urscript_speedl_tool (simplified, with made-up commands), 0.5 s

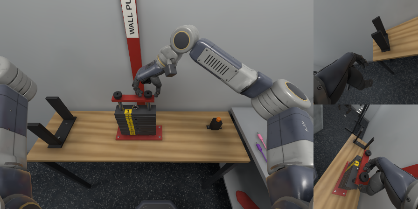R -34 359 383, 1 100 0, -99 1 17, 47, tips 15 16 124, 24 77 125, 7 77 125, -10 41 62, -22 39 57. L -547 444 94, -1 100 1, 45 1 -89, 45, tips 15 -17 125, 23 -77 126, 6 -77 125, -10 -40 66, -21 -39 60. Base. Head 0 48. Camera 1420, 0 74 67, 100 0 0

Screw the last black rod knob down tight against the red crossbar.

right: speedl(in_tool([0.025, 0.047, -0.004, -0.03, 0.01, 0.00]), a=5)
right: rq_move(151)
right: set_thumb([0.001, 0.005, 0.000])
right: set_index([0.000, 0.000, 0.000])
right: set_middle([0.000, 0.000, 0.000])
right: set_ring([0.000, 0.000, 0.006])
right: set_little([0.001, -0.001, 0.002])
left: speedl(in_tool([0.001, 0.000, -0.001, 0.00, 0.00, 0.00]), a=5)
left: rq_move(136)
left: set_thumb([0.000, 0.000, 0.000])
left: set_index([0.000, 0.000, 0.000])
left: set_middle([0.000, 0.000, 0.000])
left: set_ring([0.000, 0.000, 0.000])
left: set_little([0.000, 0.000, 0.000])
set_base([0.000, 0.000, 0.000])
set_head([0.00, 0.00])
